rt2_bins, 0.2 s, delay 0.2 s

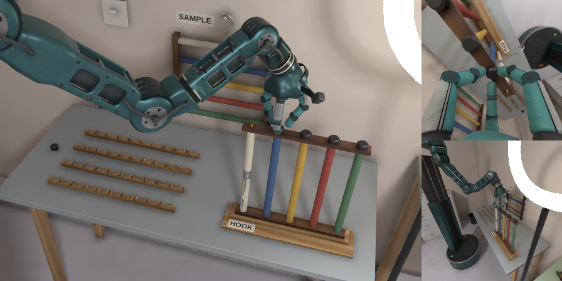R 618 -140 1075, 1 0 -100, -90 43 0, 25, tips 0 -21 152, 17 10 153, -18 10 152. Base. Camera -49 -744 1759, 47 61 -64, 80 -59 2

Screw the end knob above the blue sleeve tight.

0 127 128 128 129 130 89 249 128 129 127 127 127 126 129 128 127 128 128 128
